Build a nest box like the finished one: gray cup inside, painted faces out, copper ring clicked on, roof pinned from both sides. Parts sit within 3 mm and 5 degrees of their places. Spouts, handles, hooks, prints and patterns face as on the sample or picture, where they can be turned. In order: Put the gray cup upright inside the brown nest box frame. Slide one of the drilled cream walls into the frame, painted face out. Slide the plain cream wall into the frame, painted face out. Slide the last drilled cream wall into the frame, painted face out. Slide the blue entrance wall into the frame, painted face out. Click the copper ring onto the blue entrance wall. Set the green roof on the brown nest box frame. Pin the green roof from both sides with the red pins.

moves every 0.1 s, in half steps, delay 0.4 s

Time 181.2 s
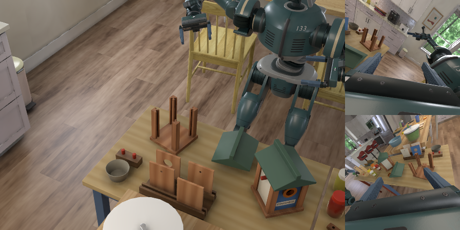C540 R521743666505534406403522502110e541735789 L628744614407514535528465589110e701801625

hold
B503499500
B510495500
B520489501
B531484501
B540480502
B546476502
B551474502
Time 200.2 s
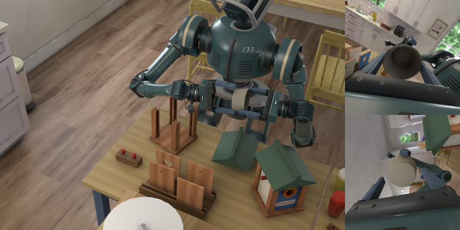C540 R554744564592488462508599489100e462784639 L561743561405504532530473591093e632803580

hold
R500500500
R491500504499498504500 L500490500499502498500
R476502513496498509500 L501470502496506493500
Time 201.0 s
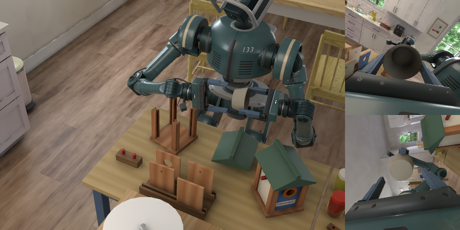C540 R547745567592490463506599489100e460785643 L561741561406506533531473591093e632802579

R420506538484494533500 L470418521481518477500e450378430
R420506538484492533500 L449438533481516477500
R419508535486492532500 L430470542481516477500
R417506535486494532500 L422508547479516476500e444436484
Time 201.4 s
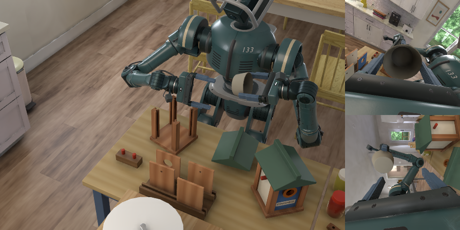C540 R530747575594508467484596478100e451777653 L559721563415526546541478588093e627776556

R417506535486494532500 L424538547479516476500e461456492
R419508535485492533500 L429556544479514476500
R419508533485492533500 L432566541479512476500
R418506533486494532500 L436572540479512478500e456478503
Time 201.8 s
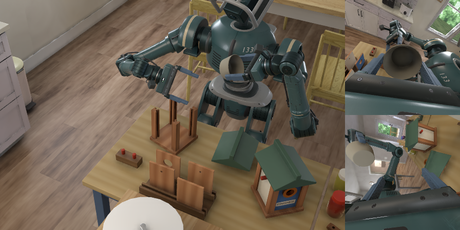C540 R514748582592525470465588467100e446772660 L547714570427545551548482586093e617759549

R415506534486494532500 L439574538477512478500e464476503
R417506535484492533500 L441576537477510476500e455480507
R418506533484492533500 L444578535477508476500
R416506533486494532500 L447580532475508477500
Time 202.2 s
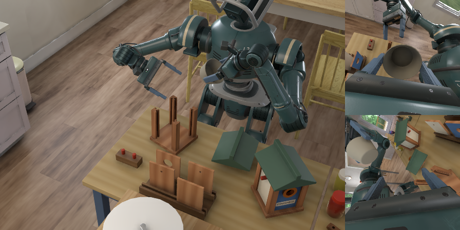C540 R496749590585544470447572456100e442764669 L531727580443566549554486583093e606752548

R416504533486494532500 L447580532475508477500e444476517
R416504533486494532500 L449582533475508477500e446468519
R414504532486494532500 L451584529475506477500e440476526
R416504533485494533500 L452584527474506479500
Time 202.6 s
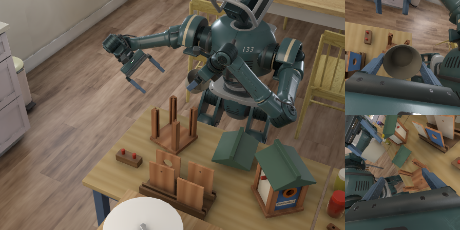C540 R477751598573560468434551445100e440758678 L518744588461583539558490581093e596747550

R416504533485494533500 L455586524474506479500
R418504533486494532500 L461588523474506479500
R430502526487494526500 L473590518478504482500e455490532
R448500518491496520500 L485588509488502491500e480500516
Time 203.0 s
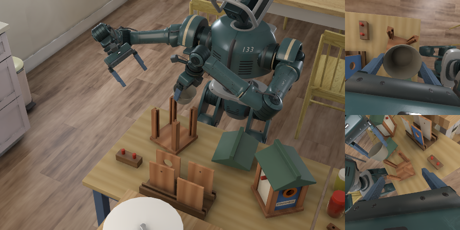C540 R458752605559572464427527437100e439753686 L507763595479595523562495578093e583742555

R471500509495498513500e503490513 L494586500497500497500e497530503
R489500503e502492509 L498584500
Re501496504 L500574500
L500558500
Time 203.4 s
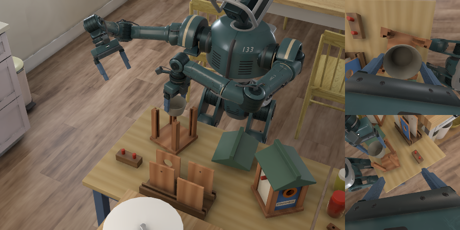C540 R441752612544580458427505432100e440748694 L499783600494600505565500576093e569741563

L500534500
hold
hold
hold
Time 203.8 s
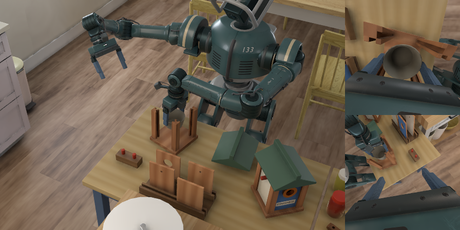C540 R438752613541581457427501432100e441747696 L499801600495600505565500576093e569749564

L500500500
L502504500
L502520500498500500500
L502540499
L502550499
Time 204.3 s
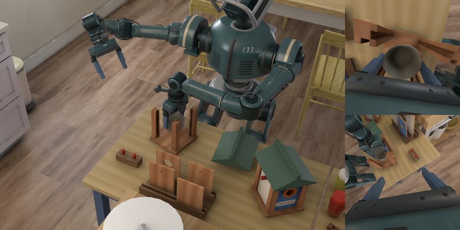C540 R438752613541581457427501432100e441747696 L499803600494600505565500576093e569751564

L500548500
L500534500
L500518500
hold
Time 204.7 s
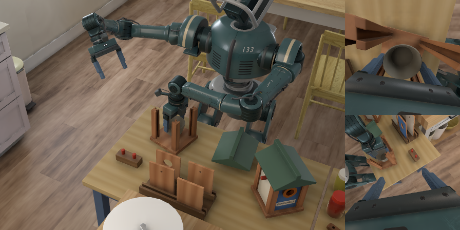C540 R438752613541581457427501432100e441747696 L499810600495600504565500576093e570753564

L500502500
hold
hold
L500502500500500500517
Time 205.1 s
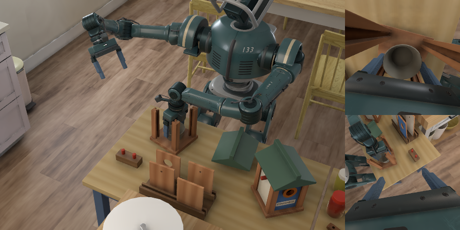C540 R438752613541581457427501432100e441747696 L499816600495600504565500576093e570757565

hold
hold
hold
hold
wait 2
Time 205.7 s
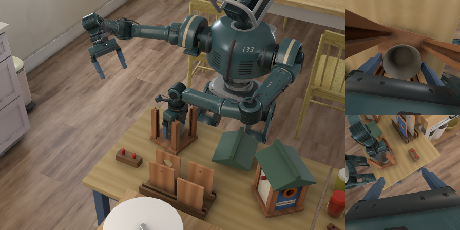C540 R438752613541581457427501432100e441747696 L499816600495600504565500576108e570757565

hold
L500484500
L500466500
L500450500
L500440500
L500428500
L500420500
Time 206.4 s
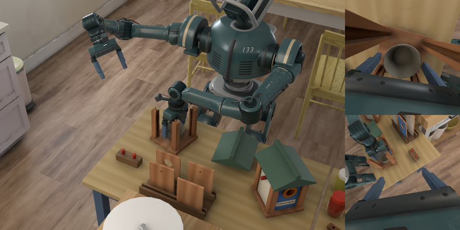C540 R438752613541581457427501432100e441747696 L499814600495600504565500576110e570756565

L500418500
L500422500
L500438500
L500460500
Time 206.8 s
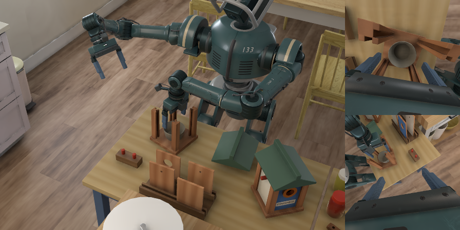C540 R438752613541581457427501432100e441747696 L499799600495600504565500576110e569749564

L500482500
hold
hold
B500500499
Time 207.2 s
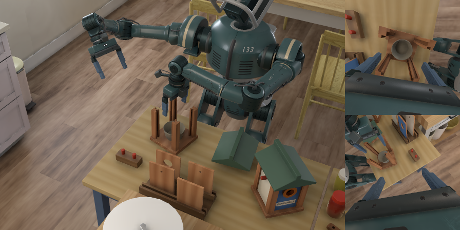C540 R438752613541581457427501432100e441747696 L499784600495600504565500576110e569741564

B499500491
B496499477
L500500502 B493498462
B491498449
B489498439
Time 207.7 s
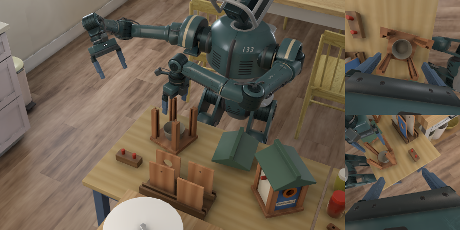C540 R438752613540581457427501432100e441747696 L499782600495600504565500576110e568739564

B489498433
B489498432
B489498436
B490499443
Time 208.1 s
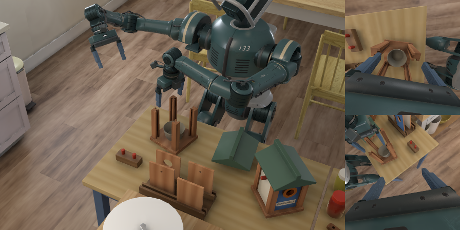C540 R434752634535581452418501442100e446747712 L493782613495600505574500567110e559739567

B492499454
B494499468
B497499484
hold
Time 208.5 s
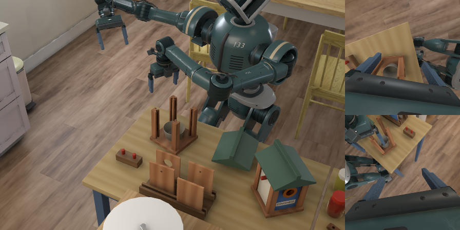C540 R433752668524581446408501460100e461747742 L486782635497600506586500551110e541739577

hold
hold
hold
L500500498500500500460
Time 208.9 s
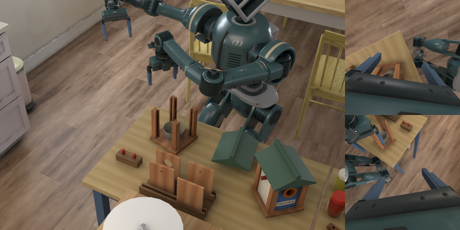C540 R435752682519581444405501468100e471747756 L485782645497600506590500543110e534739583

L501498480501496502460
L502496457503492503460
L503496431505490505460
L503496412507486506460
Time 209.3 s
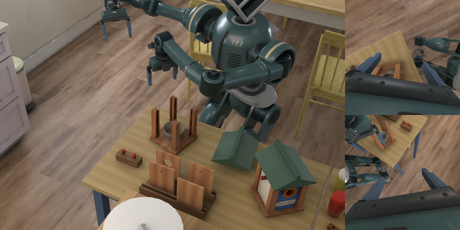C540 R435752681520581444405501467100e471747756 L485782644497600506590500543110e534739583

L504494402508484508460
L504494400508484508465
L504496400508484508500
L502496402506484508500
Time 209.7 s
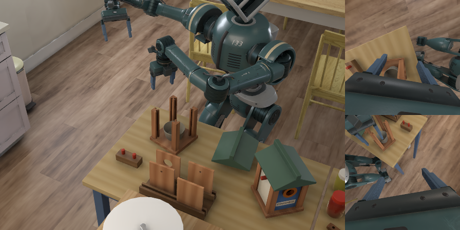C540 R435752681520581444405501467100e471747756 L486782632493599509587502549076e538740575

L502494400507484506500
L502494400509484506500
L502496400508482508500
L502496400506484508500
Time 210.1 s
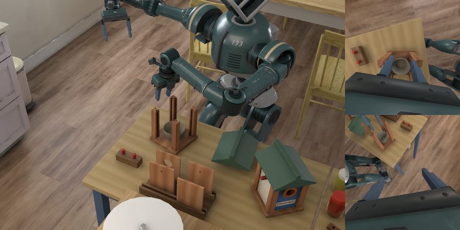C540 R435752681520581444405501468100e471747756 L486781607484598514579504561036e555743557

L500496401506484508500
L500496401508484508500
L500496399508484508500
L500494399506484508500
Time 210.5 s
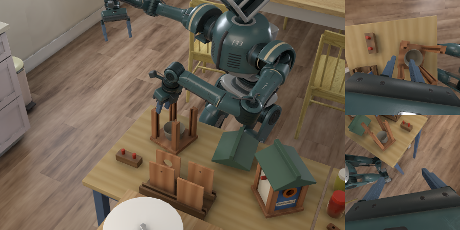C540 R435752681520581444405501468100e471747756 L487780587478596517571504570036e565745550

L500496399506482508500
L500496399506482508500
L500498399506484508500
L500498399508484508500
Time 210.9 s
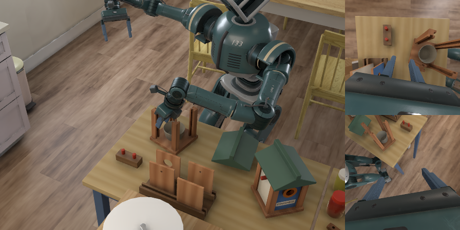C540 R435752681520581444405501468100e471747756 L487779565470593520562503578036e575746546

L500502401508484508500
L499506407506484508500
L497508429504488507500
L497508454501492504500
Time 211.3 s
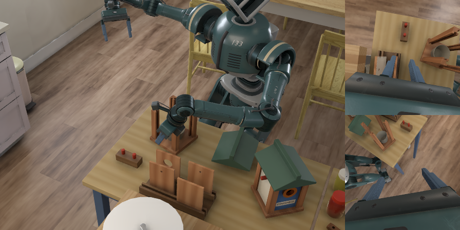C540 R435752681520581444405501468100e471747756 L488778542462590521551502586036e580747544

L500508477
L500502494500498500500
L500500500
hold
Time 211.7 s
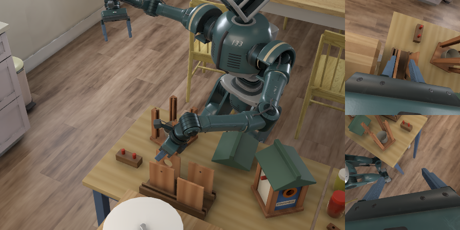C540 R435752681520581444405501468100e471747756 L488780524455587521542500591036e579747545

L500504500
L502520499
L502540499498500500500
L500558498
L500564500
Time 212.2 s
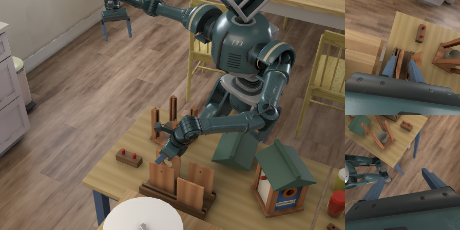C540 R435752681520581444405501468100e471747756 L488780522455587521541500591036e578747545

L500552500
L500534500500500502500
L500516500
hold
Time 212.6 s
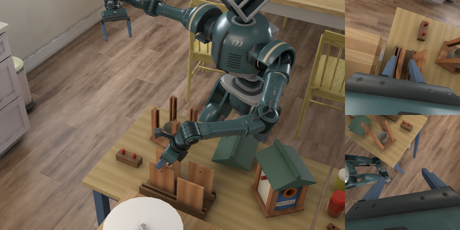C540 R435752681520581444405501468100e471747756 L488788522455587520541500591036e579750545

L500500500
L502500500500500500464
hold
L500500500
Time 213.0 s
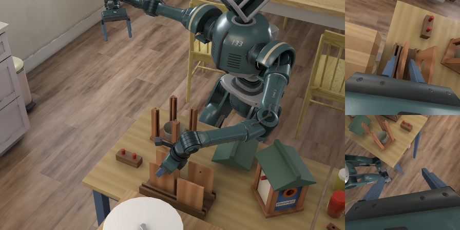C540 R435752681520581444405501468100e471747756 L488797522455587520541501591036e580754545

hold
hold
hold
hold
hold
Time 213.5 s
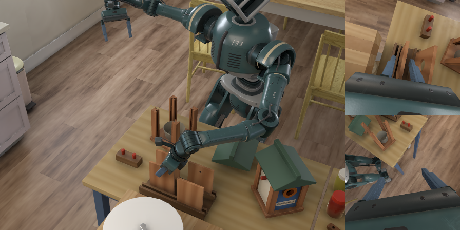C540 R435752681520581444405501468100e471747756 L488797522454587520541501591035e580754545

hold
hold
hold
hold
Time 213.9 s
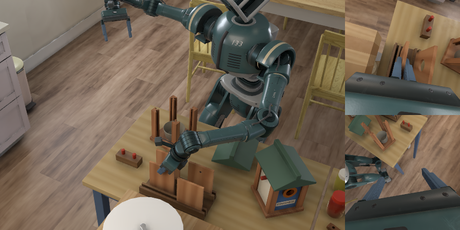C540 R435752681520581444405501468100e471747756 L488797522455587520541501591007e580754545

L500478500
L500454500
L500434500
L500424502500498500500
L500412502500486500500
L500402506500474500500
L504396517500468500500
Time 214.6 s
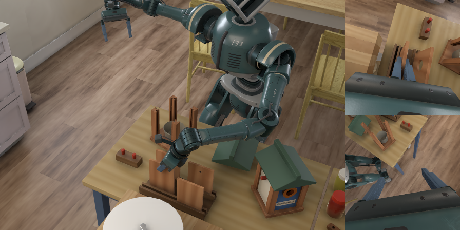C540 R435752681520581444405501468100e471747756 L488792522454587520541501591007e580752545

L505398530500466500500
L506410549502466500500
L508424566502464500500
L510446583502464499500
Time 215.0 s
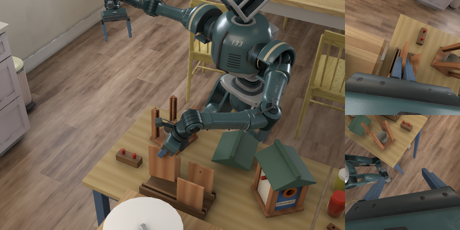C540 R435752681520581444405501468100e471747756 L488773523453587515531501595007e580744544

L509464595502464499500
L508482601500464500500
L505492604500466500500
L504500606502466499500
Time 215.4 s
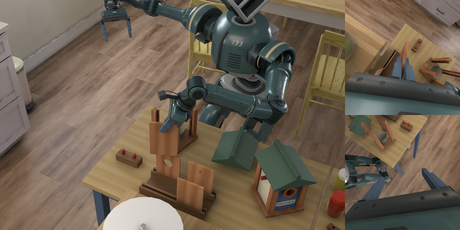C540 R435752681520581444405501467100e471747756 L489752533450587501504501600007e584736543

L502504606502464499500
L499508605502464500500
L497508604502464500500
L495508604500464500500
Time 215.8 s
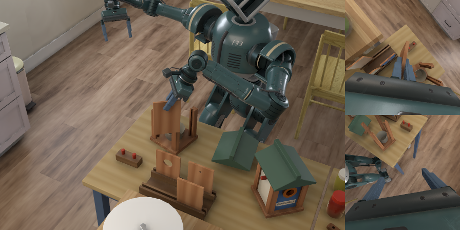C540 R435752681520581444405501467100e471747756 L491747555451586488478501597007e583731544

L492508605500464500500e429444554
L488508604502464500500e438418567
L488510596502466500500e444420575
L491518570502472500500e453454563
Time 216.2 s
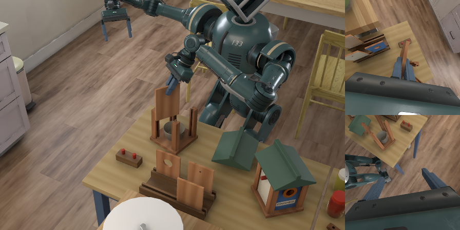C540 R435752681520581444405501467100e471747756 L491748579456586476452500588007e570727549

L493522544502480500500
L497516520
hold
hold
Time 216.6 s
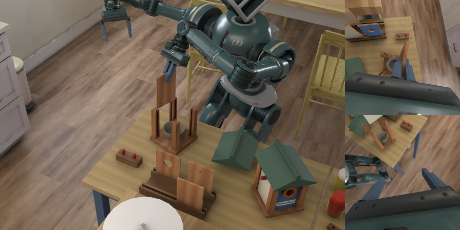C540 R435752681520581444405501467100e471747756 L488750602464586465430500572007e556712563

L500498500500500500500
L498500500
L498504500
L499508498
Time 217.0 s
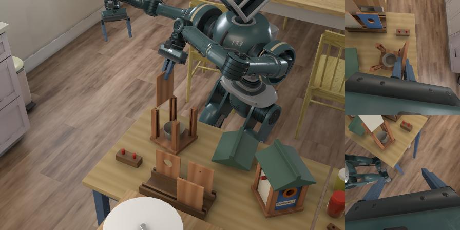C540 R435752681520581444405501468100e471747756 L488753608467586462424500565007e551710569

L499510498498500500500
L500510500
L500508502
L500508500
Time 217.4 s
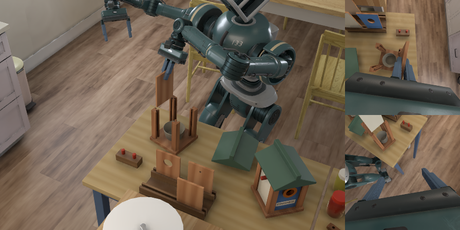C540 R435752681520581444405501468100e471747756 L487753607467586462424500565007e551711569

L500510500
L500508500
L500504500
hold
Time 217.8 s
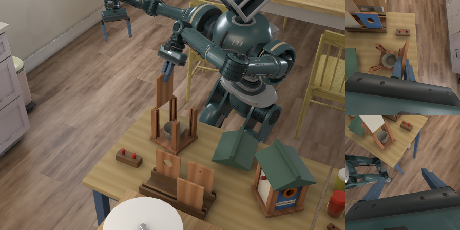C540 R435752681520581444405501468100e471747756 L487755607467586461424500565007e551711569

hold
L502518499
L502540499500500498500
L502560500
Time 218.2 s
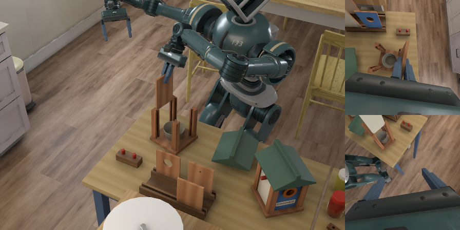C540 R435752681520581444405501468100e471747756 L487757607467586461424500565007e550712568

L500570500
L500574500
L500576500
L502576500
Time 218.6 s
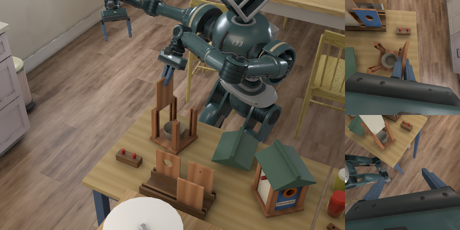C540 R435752681520581444405501468100e471747756 L487761607467586461424500565007e550714568

L502574500
L500560500
L500546500
L500528500
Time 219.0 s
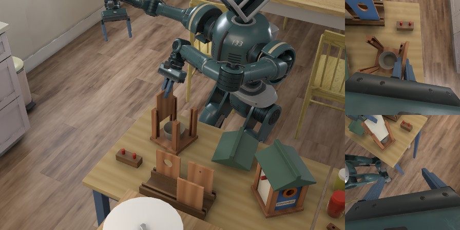C540 R435752681520581444405501468100e471747756 L487778607468586461424501565007e548723567

L500516500
hold
hold
hold
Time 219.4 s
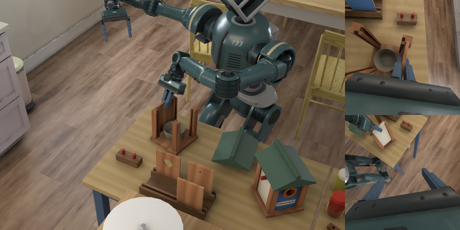C540 R435752681520581444405501468100e471747756 L488792607468586461424501565007e546730567

L500500500500500500500
hold
hold
hold
L500500500500500500515
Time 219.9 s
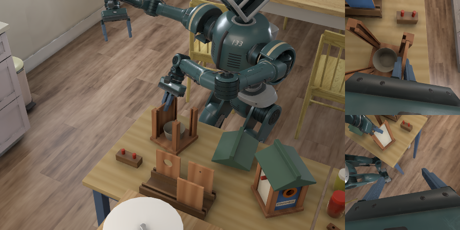C540 R435752681520581444405501468100e471747756 L488793607467586461424501565007e546731567

hold
hold
hold
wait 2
L500482500
